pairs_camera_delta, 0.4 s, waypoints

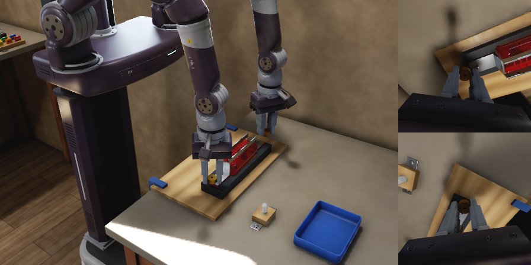R 33 114 1039, 2 85 53, -100 1 2, 24. L 200 -9 1226, 1 85 53, -94 19 -30, 24. Base. Camera 723, -3 -85 -53

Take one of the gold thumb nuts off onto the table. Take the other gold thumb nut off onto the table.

R: position x=-9 y=+13 z=-18 rotation rx=+1.2 ry=+38.8 rz=+24.4 grip=-10 | L: position x=+26 y=+1 z=+24 rotation rx=+0.1 ry=+6.9 rz=+3.8 grip=-9 | base forward=+0 left=+0 turn_left=+0.0
